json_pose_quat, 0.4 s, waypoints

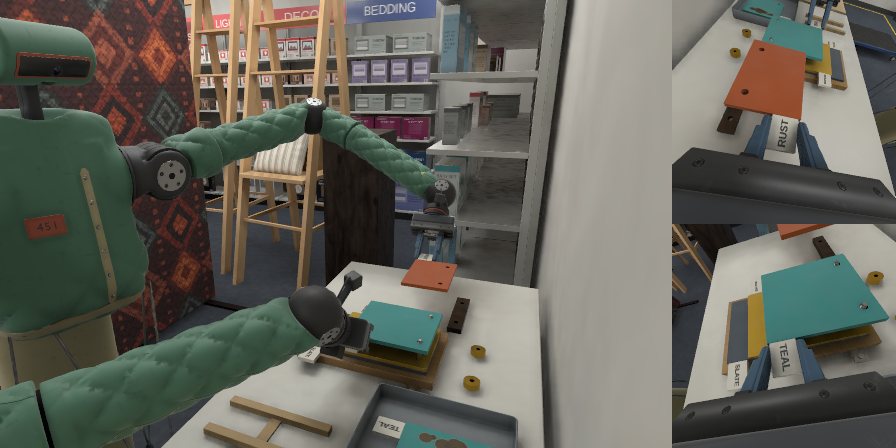R 684 274 74, -21 73 -65, 96 28 0, 35. L 627 659 109, 22 -74 -63, -96 -29 0, 35. Camera 1125 -296 530, -61 73 -30, 77 64 -1
{"right": {"position": [0.684, 0.274, 0.074], "rotation": [0.336, -0.546, -0.726, -0.250], "gripper": 0.035}, "left": {"position": [0.627, 0.659, 0.109], "rotation": [0.255, 0.725, -0.540, 0.343], "gripper": 0.035}}

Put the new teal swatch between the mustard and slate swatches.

{"right": {"position": [0.683, 0.273, 0.046], "rotation": [0.337, -0.545, -0.725, -0.252], "gripper": 0.025}, "left": {"rotation": [0.256, 0.724, -0.540, 0.344], "gripper": 0.025}}
